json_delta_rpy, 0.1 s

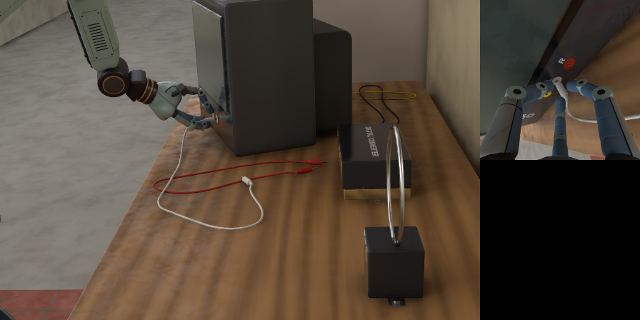R 398 513 58, 76 38 -54, -48 -24 -84, 25, tips 0 -20 146, 18 11 147, -18 11 147. Base. Camera 649 -1134 569, -10 93 -35, 99 8 -6

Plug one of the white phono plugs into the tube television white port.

{"arm": {"position": {"x": 0.8, "y": 0.2, "z": -1.5}, "rotation": {"roll": 1.0, "pitch": -2.4, "yaw": -1.2}}}
